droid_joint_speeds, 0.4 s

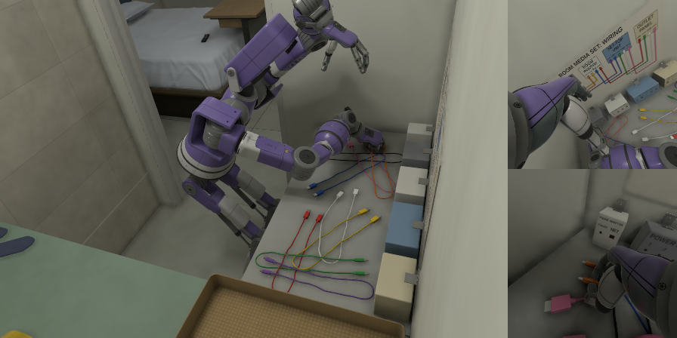R joints 97 -2 -81 80 31 -68 85, 542 214 0, -3 34 -94, 100 10 0, 0, tips 18 34 106, 19 56 107, 6 43 69, -10 40 61. L joints 158 2 -62 66 76 -115 61, 482 -55 482, 0 0 -100, -100 0 0, 96, tips 15 12 123, 21 -106 124, 4 -106 125, -13 -107 122. Torso joints 354. Base. Camera 724 -1151 1015, -38 69 -62, 91 38 -15

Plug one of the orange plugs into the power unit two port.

[0.20, 0.02, 0.03, 0.11, 0.19, -0.14, 0.02, 1.00, -0.002, -0.009, 0.005, -0.002, 0.007, 0.007, 0.000, 0.001, -0.010, 0.000, 0.001, -0.007, 0.00, 0.00, 0.00, 0.00, 0.00, 0.00, 0.00, 0.00, 0.000, 0.000, 0.000, 0.000, 0.000, 0.000, 0.000, 0.000, 0.000, 0.000, 0.000, 0.000, 0.000, 0.000, 0.000, 0.000]
